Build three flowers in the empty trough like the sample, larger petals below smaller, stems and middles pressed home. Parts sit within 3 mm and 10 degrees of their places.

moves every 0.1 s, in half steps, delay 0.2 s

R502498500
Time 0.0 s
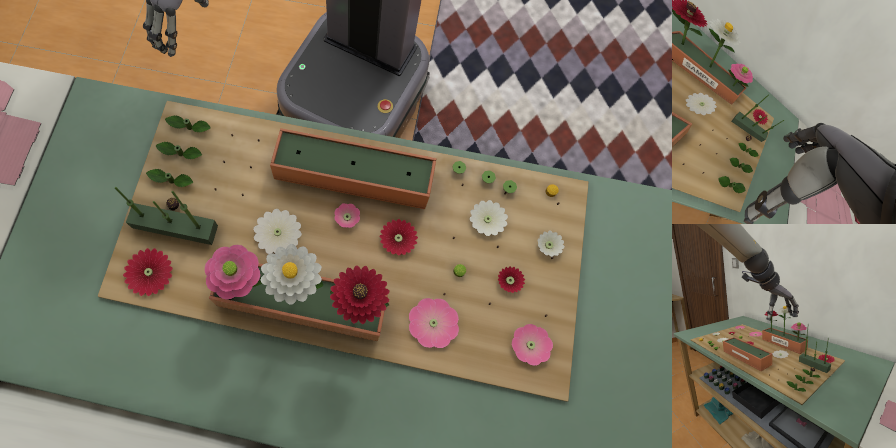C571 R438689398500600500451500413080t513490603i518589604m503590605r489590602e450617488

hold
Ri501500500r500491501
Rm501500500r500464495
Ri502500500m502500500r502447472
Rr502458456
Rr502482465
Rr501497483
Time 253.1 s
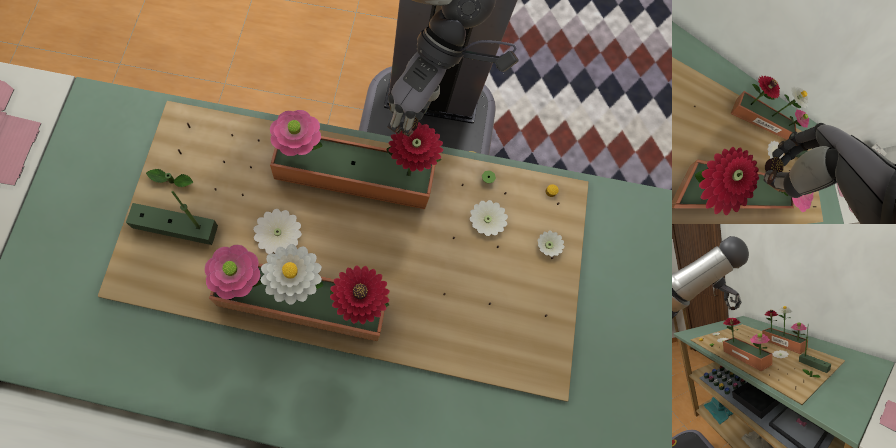C571 R525700362500600500432500427016t513525605i520553605m505554605r492535550e477639414

hold
hold
hold
R502502502
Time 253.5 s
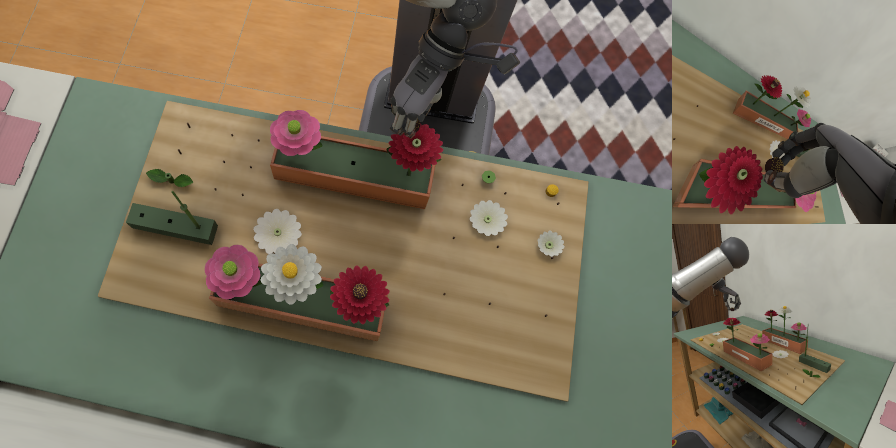C571 R526701361500600500432500427016t512525605i520553605m505554605r492535550e478639413

hold
hold
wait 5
R514512501
R524526501
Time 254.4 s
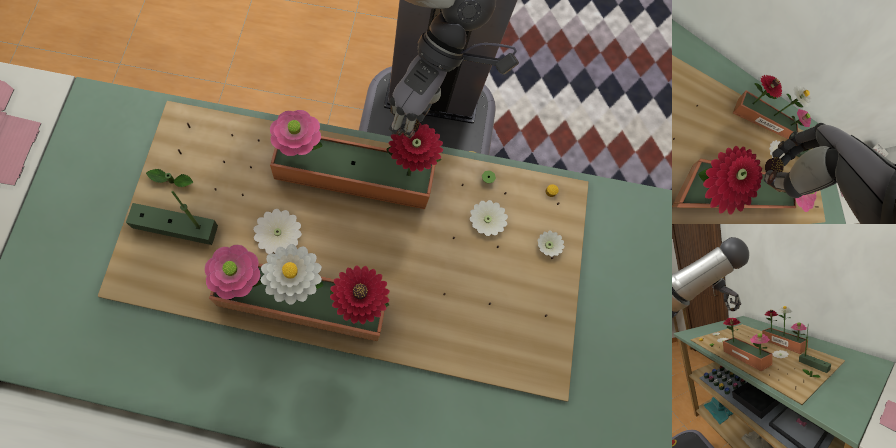C571 R525702362500600500432500427016t512525605i520553605m505554605r492535550e478640413

R529544499
R524554501
R514548501
R508534501
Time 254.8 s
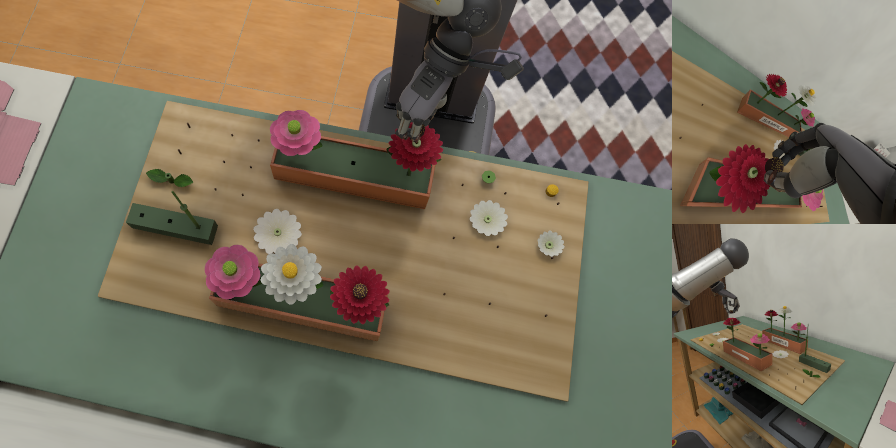C571 R528705361500600500432500427016t512525605i520553605m505554605r492535550e480640410

R504520501e484522497
R504512501
hold
R506504503
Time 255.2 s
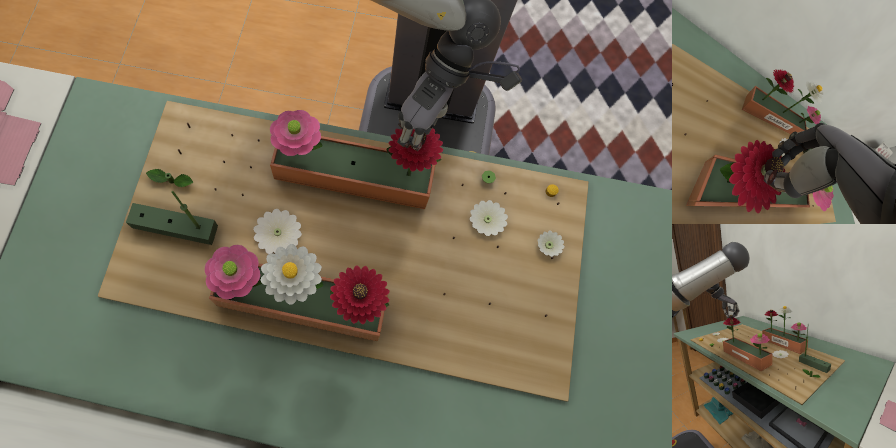C571 R529712361500600500432500427016t512525605i520553605m505554605r492535550e482642407

Rt501507498
R501502504
R500502502
R500504500
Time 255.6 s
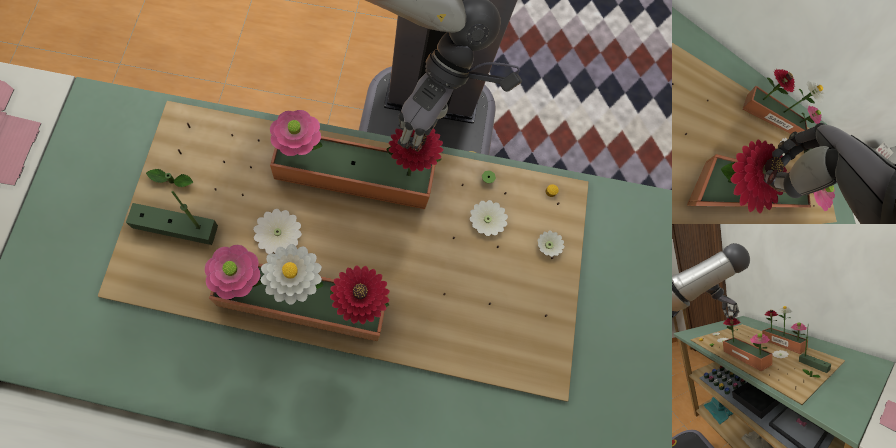C571 R529713361500600500432500427016t513525605i520553605m505554605r492535550e482643406

R502506500
R506508501
hold
hold
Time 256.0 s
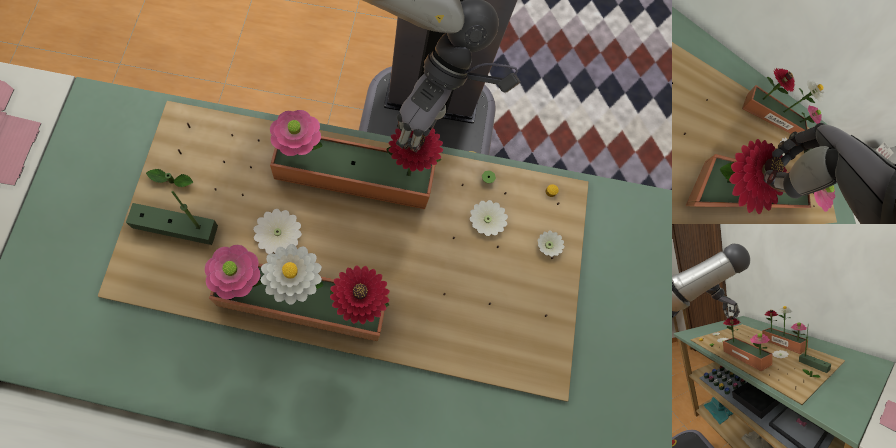C571 R529713361500600500432500427016t513525604i520553605m505554605r492535550e481643407

hold
Rt500505499m500497499
Rt500502500i500499500m500499500
Rt500499500i500501500m500501500
Rt500498500i500502500m500502500
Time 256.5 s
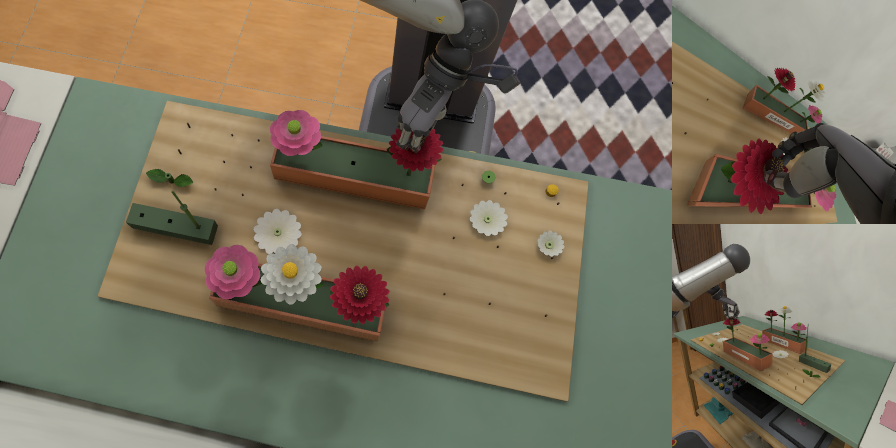C571 R529714361500600500432500427016t513525605i520553605m505554605r492535550e482643406

Rt500497500i500503500m500503500
Rt500496500i500504500m500504500
Rt500494500i500505500m500506500r500499503
Rt500494500i500505500m500506500r500499504
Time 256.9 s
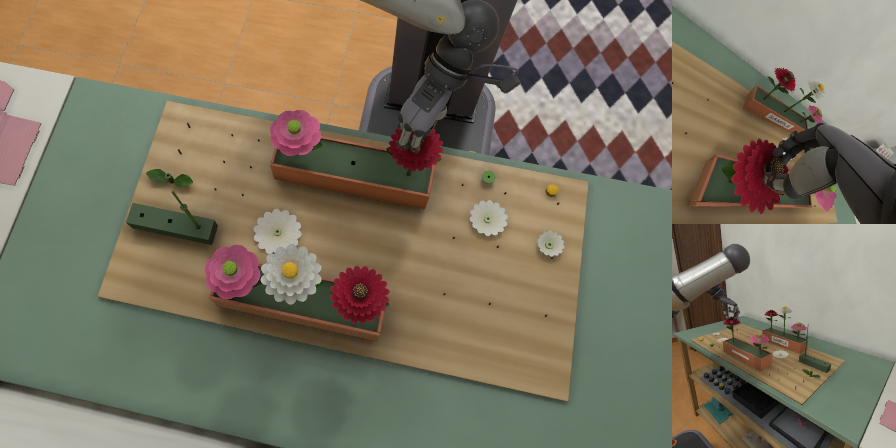C571 R529714361500600500432500427021t512523605i520556605m505557605r492535550e482643406

Rt500494500i500505500r500499504
Rt500497500i500502500m501500500r500500503
hold
R504496503t501500500m500499500
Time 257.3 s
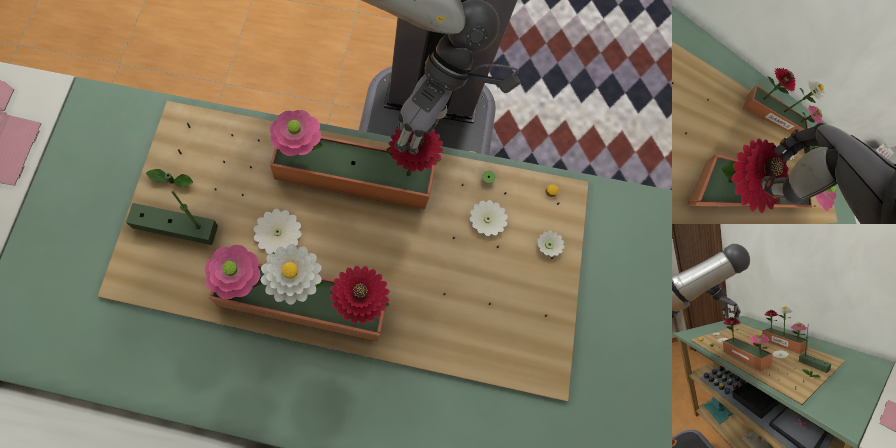C571 R529713361500600500432500427032t512517604i520561605m505563605r492533554e482643406

R504488503500500502500t500501500
R504482503t500501500
R502482502
R502486500
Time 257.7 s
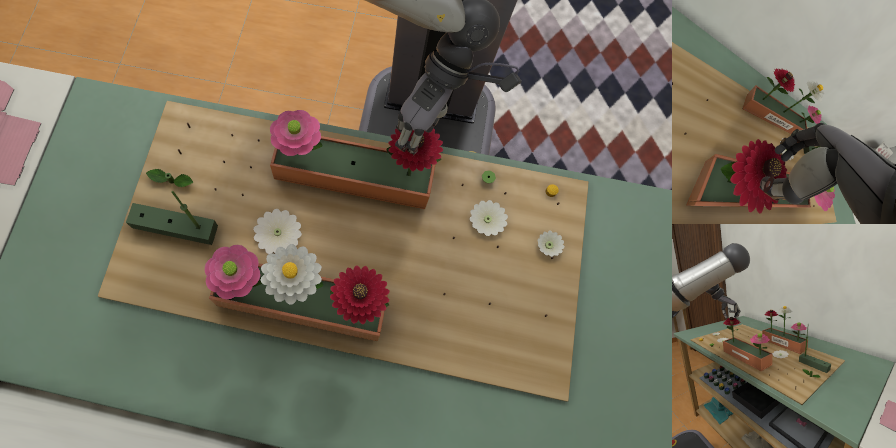C571 R529713361500600500432500427032t513517604i520561605m505562605r492534555e482643407

hold
R502496500
hold
R504500503
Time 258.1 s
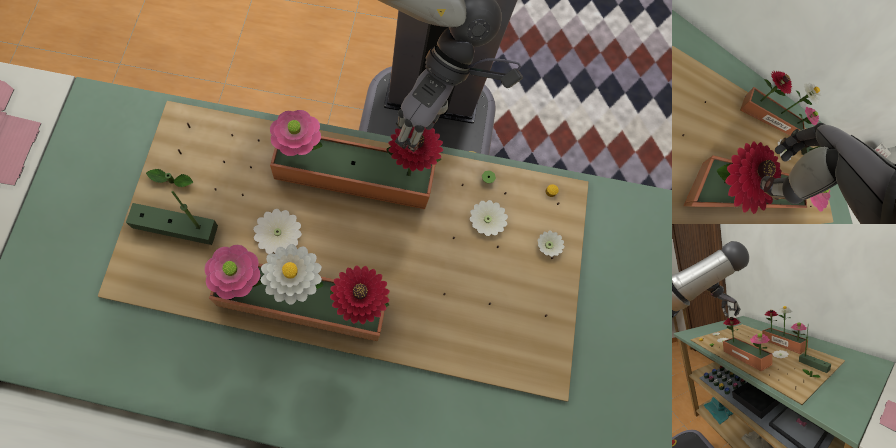C571 R529710361500600500432500426032t513517604i520561605m505562605r492534555e481642408

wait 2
Rt500505500i500495500m500495500
hold
Rt500505500i500495500m500495500
Rt500504500i500495500m500495500
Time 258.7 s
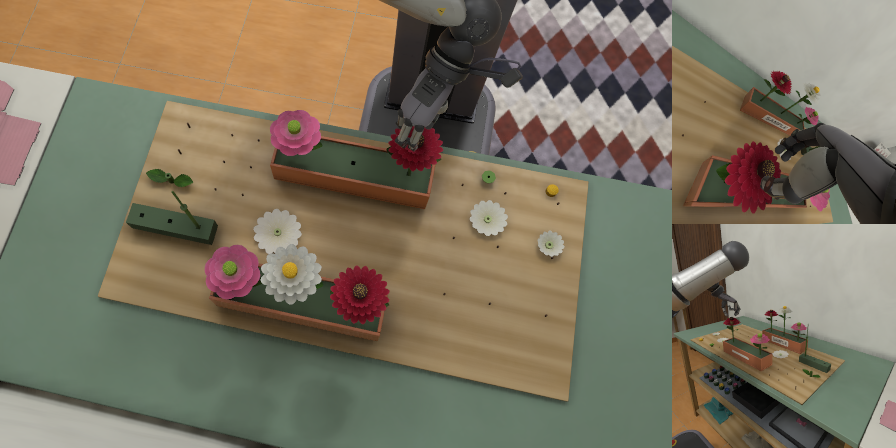C571 R529710361500600500432500427029t513518604i520560605m505560605r492534555e481642408

Rt500504500i500495500m500495500
Rt500504500i500495500m500495500
Rt500504500i500495500m500495500
Rt500504500i500495500m500495500
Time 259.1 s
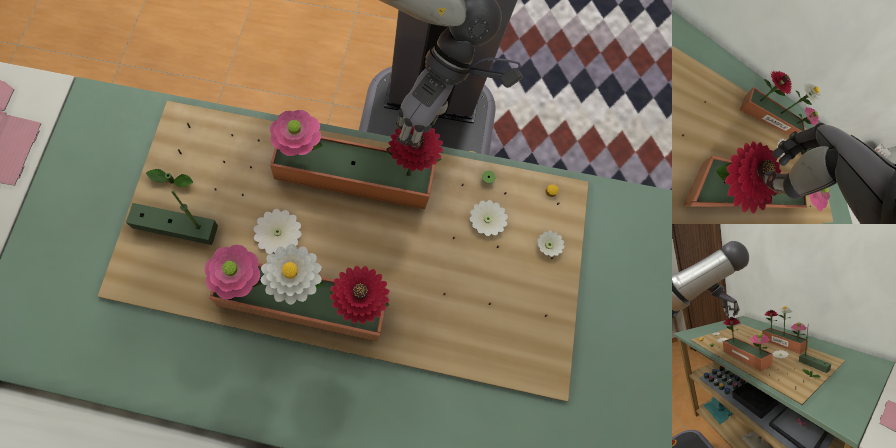C571 R529710361500600500432500427017t513524604i520553605m505554605r492534555e481642408

Rt500504500i500495500m500495500
Rt500504500i500495500m500495500
Rt500505500i500495500m500495500
Rt500505500i500496500m500496500
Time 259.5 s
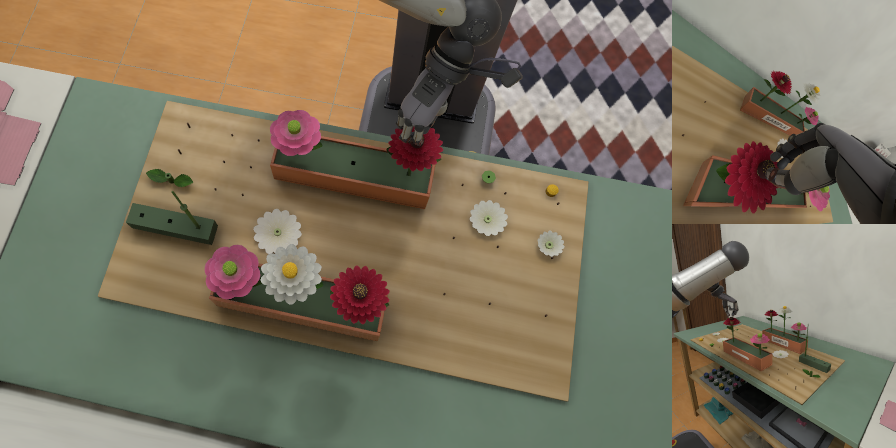C571 R529710361500600500432500427007t513528604i520548605m505548605r492534555e481642408

R504504501t500505500
R504508501t500502499i500497499m500498499
R504514501t500507497i499495498m500496498r500500499
R504518503t501511496i498494498m500494497r500500497
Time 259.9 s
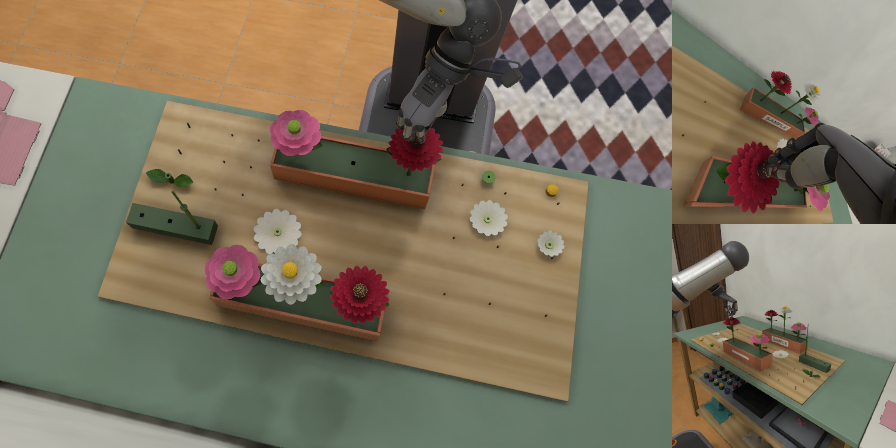C571 R529710361500600500432500427000t513534605i520543606m505543606r492534555e481642408

R504520503t500505499i499498499m500498499
R504522503t500506499i499497499m500499500r500500498
R502524500t501509497i499495498m499497499r500500498
R502524502i499496498r500500498
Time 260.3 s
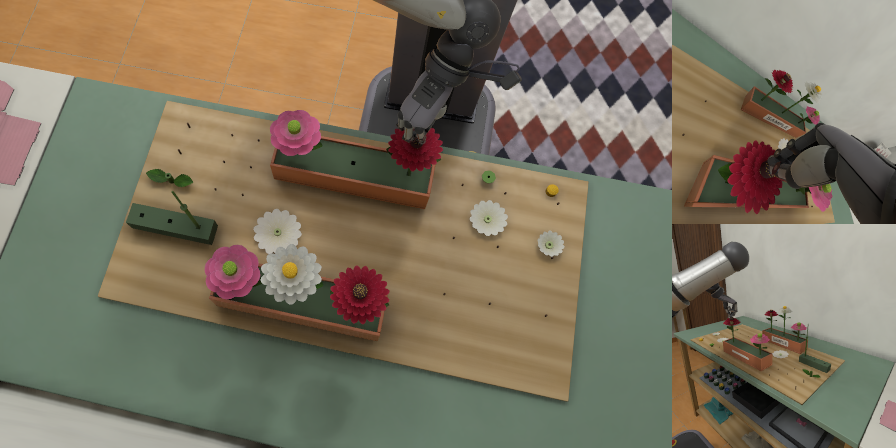C571 R529711361500600500432500427000t513535604i520542605m505540604r492534553e482642407

Rt501508497m500498500r500500498
Rt501509497m500498499r500501498
R500524500
Rr500501499
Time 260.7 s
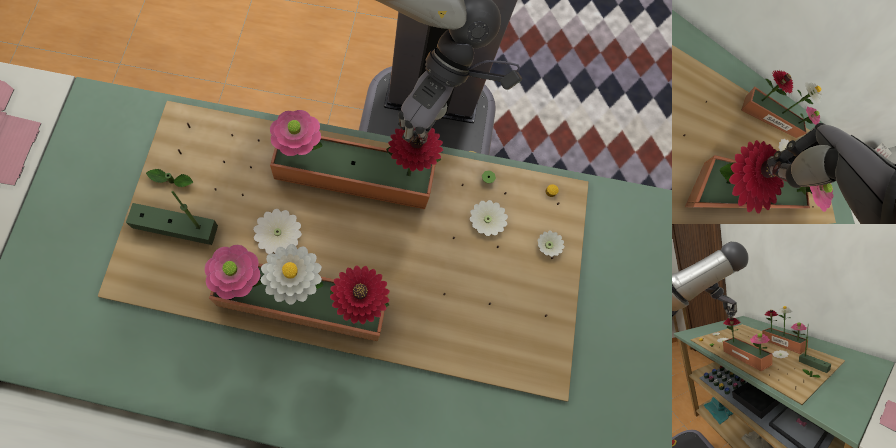C571 R529712361500600499432499426000t513536604i520540605m505539604r492534550e482642407

Rt501510496r500501499
Rm500497499r500501499
Rr500501499
R502526502t501511496i498496498
Rr500500499
hold
R500528502
Re484522499
hold
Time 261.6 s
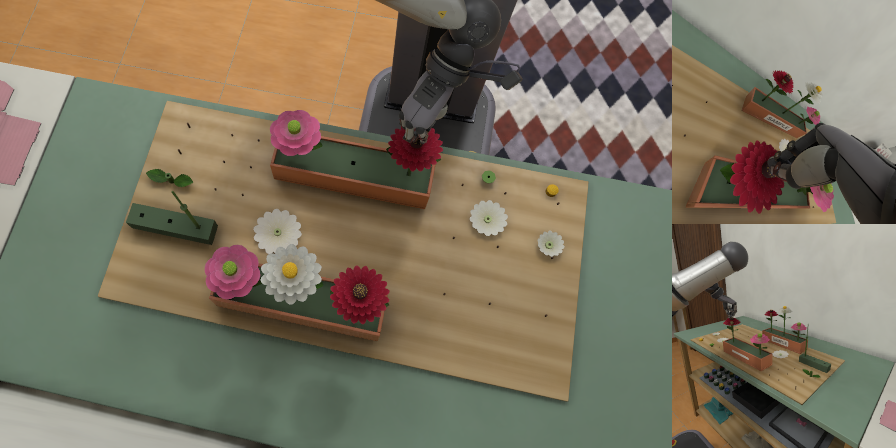C571 R529712361500600499432499426000t512536604i519540605m505539604r492536547e482642407

hold
hold
R500506502t502508497i500498499m500500499
R496486501t501498499i501508501m500508501r500499503
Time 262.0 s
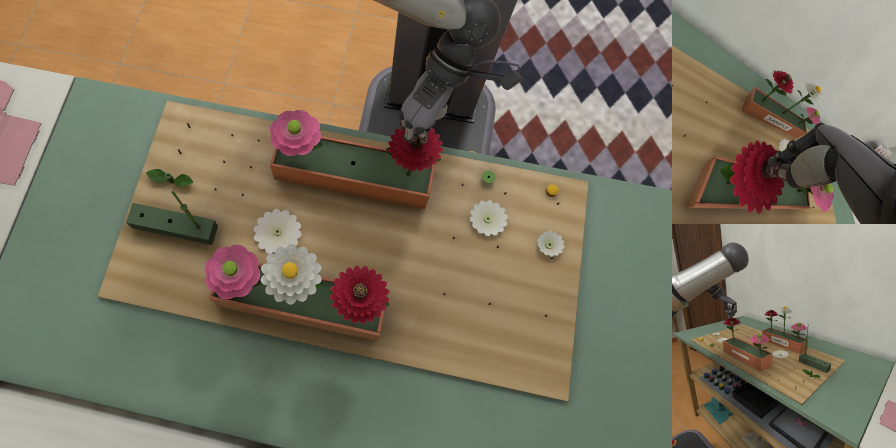C571 R529712361500600499432499426000t512536604i519540605m505539604r492536547e481643407

R480462496t500487501i501516501m501517502r500500506
R459442492500502502500t500484501m501519502r500498508e453496546
R425446488498506502500i500516500m500513501e432508558
R396466480498508500500t500493500i500508499e420526566
